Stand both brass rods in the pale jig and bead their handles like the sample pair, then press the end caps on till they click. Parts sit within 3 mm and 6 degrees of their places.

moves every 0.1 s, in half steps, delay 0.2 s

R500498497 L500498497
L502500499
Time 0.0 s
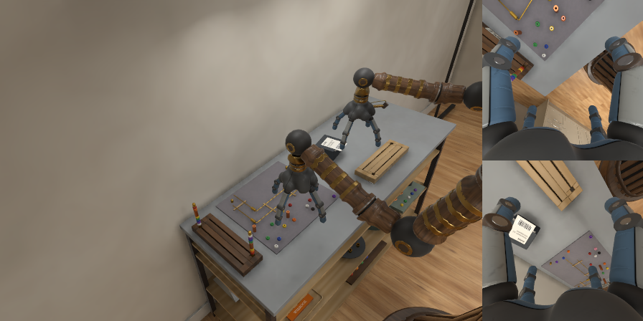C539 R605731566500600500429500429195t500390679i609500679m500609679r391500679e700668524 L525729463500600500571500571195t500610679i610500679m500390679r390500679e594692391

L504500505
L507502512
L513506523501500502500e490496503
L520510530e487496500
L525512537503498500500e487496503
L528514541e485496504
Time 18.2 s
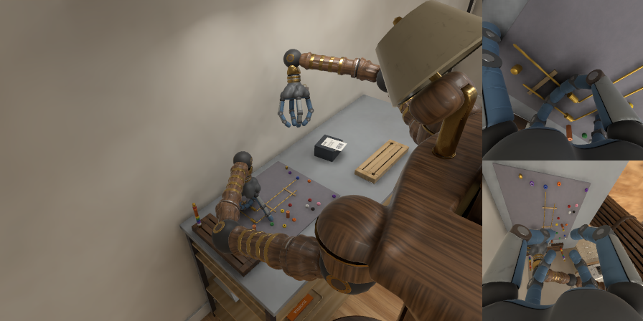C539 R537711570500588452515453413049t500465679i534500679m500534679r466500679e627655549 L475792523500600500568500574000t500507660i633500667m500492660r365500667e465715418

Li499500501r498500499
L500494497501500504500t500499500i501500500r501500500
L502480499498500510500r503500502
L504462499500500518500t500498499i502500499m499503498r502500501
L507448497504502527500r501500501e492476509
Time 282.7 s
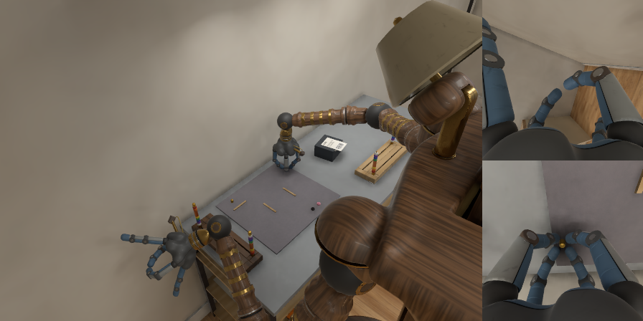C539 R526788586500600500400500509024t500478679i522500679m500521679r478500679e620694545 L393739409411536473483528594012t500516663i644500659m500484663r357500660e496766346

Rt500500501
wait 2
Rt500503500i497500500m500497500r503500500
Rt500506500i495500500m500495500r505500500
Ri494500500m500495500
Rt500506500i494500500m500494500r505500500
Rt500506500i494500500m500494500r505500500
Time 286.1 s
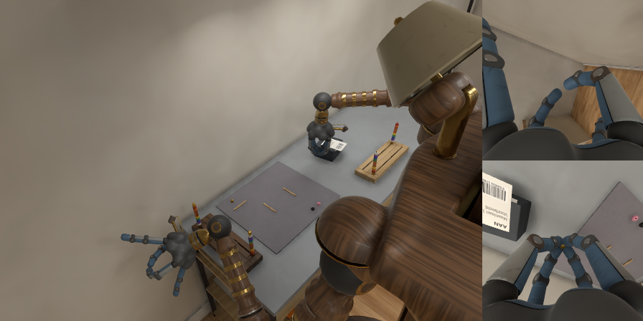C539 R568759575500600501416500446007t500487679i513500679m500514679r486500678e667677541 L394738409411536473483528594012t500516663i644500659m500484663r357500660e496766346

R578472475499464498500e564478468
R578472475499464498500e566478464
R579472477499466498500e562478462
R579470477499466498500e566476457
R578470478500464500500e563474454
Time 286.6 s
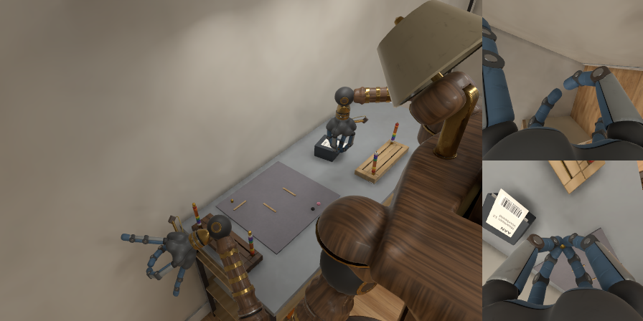C539 R590751569500600501440501420007t500487679i513500679m500514679r486500678e687670532 L394738409411536473483528594012t500516663i644500659m500484663r357500660e496766346

R576472477500464500500 Le498496501
R579470477499464498500
R579472477499466498500
R575474478499466498500
R568474479499468498500
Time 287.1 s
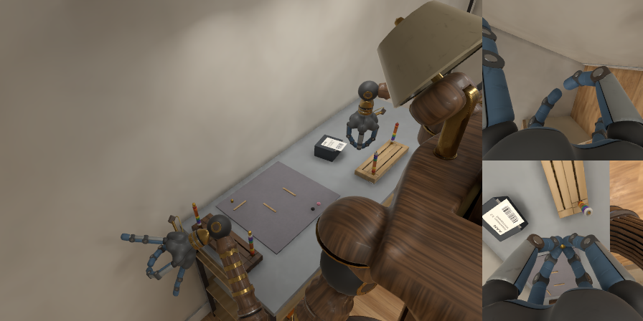C539 R612744563500600501471501404007t500487679i513500679m500514679r486500678e706663517 L393738409411536473483528594012t500516663i644500659m500484663r357500660e495766346

R551480484499476498500
R534486488500484500500
R518492493
hold
R500498497499500498500
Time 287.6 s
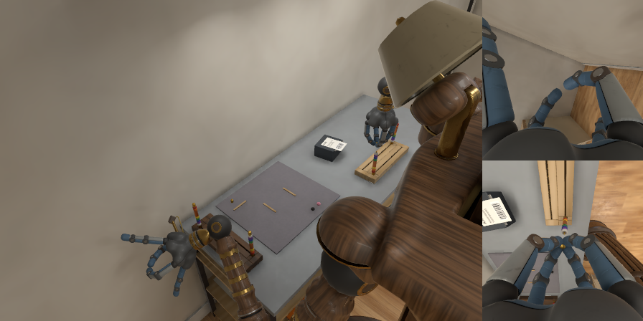C539 R628738559500600501496501400007t500487679i513500679m500514679r486500678e717660504 L394738409411536473483528594012t500516663i644500659m500484663r357500660e495766346

hold
hold
hold
hold
Rt499519487i473497481m503471479r528503480
hold
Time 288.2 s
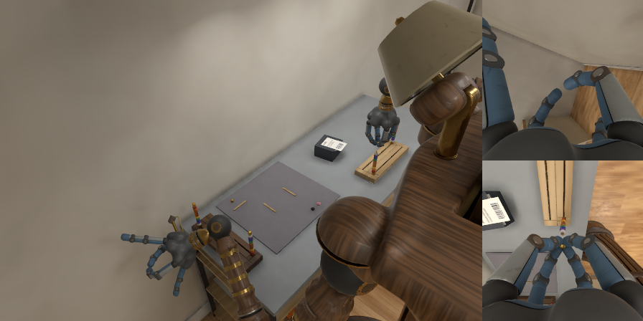C539 R629738558500600500497500400007t500487679i513500679m500514679r486500678e717659503 L394738409411536473483528594012t500516663i644500659m500484663r357500660e495766346

R499500498
R499512498
R500526497t499519488r527503481
R500534497e497516505
R499536498e497514505
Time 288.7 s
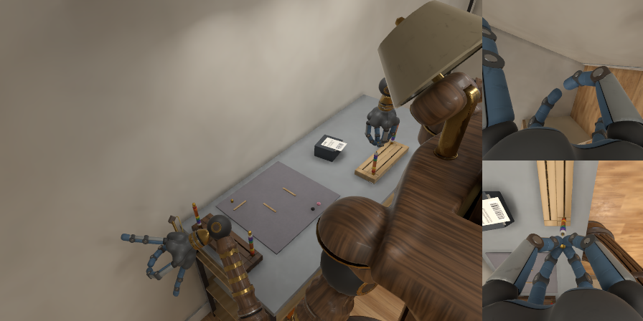C539 R629739559500600500497500400007t500487678i513500679m500514679r487500678e717660504 L394738409411536473483528594012t500516663i644500659m500484663r357500660e495766346

R499528498
R499516496
R499506496
hold
R500498497
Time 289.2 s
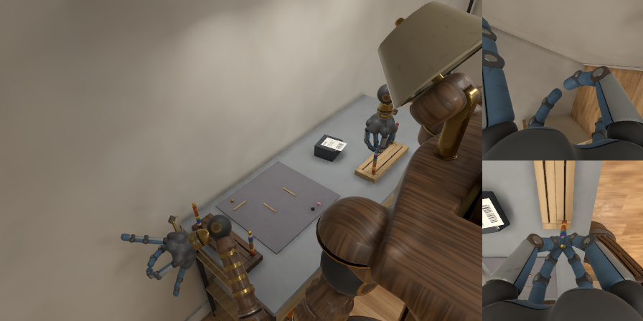C539 R629748559500600500497500400007t500487678i513500679m500514679r487500678e717664504 L393738409411536473483528594012t500516663i644500659m500484663r357500660e495766346

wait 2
R500502497t499519488m502471480r527502482
R500508497
R500512497
R500514497
R500516497
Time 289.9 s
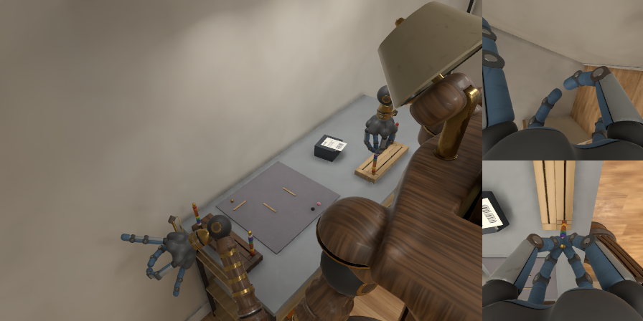C539 R629749559500600500497500400007t500487678i513500678m500513679r487500678e717665504 L394738409411536473483528594012t500516663i644500659m500484663r357500660e495766346

Rt500520488i472500481m500472481r527500482
R502514496
hold
Rt500522485i469500477m500469477r530501478
R502520496t500528481i462500470m501462470r537501471
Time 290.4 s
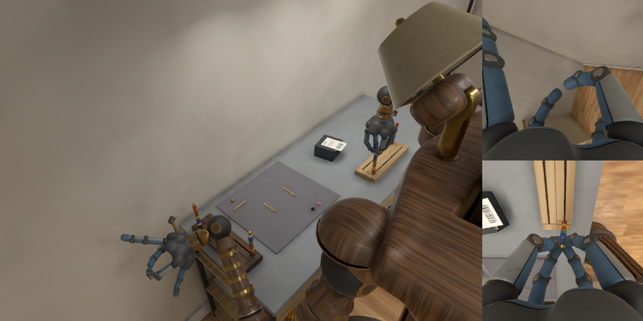C539 R629749559500600501497501400007t500487678i513500678m500513678r487499678e717665504 L393739408411536473483528594012t500516663i644500659m500484663r357500660e495766346

R502524496t500528480i461500469m501461469r538501470
Rt500528480m501461469r539501469
hold
R502522499
hold
